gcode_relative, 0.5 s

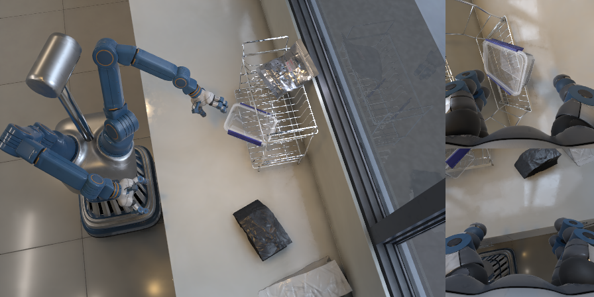R 390 230 241, 10 73 -68, 97 -21 -8, 96, tips 0 -60 116, 15 58 117, -15 58 117. L 44 578 197, 41 53 -74, -22 -73 -65, 96, tips 0 60 116, 15 -59 117, -15 -59 117. Camera 932 378 1870, -38 11 -92, 21 98 3

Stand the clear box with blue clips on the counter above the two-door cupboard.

T1 G91 G1 X-45.1 Y67.3 Z-44.2 A7.5 B18.8 C-19.2 S95.6
T2 G91 G1 X-25.9 Y15.1 Z-25.3 A10.5 B-4.5 C-6.2 S96.4
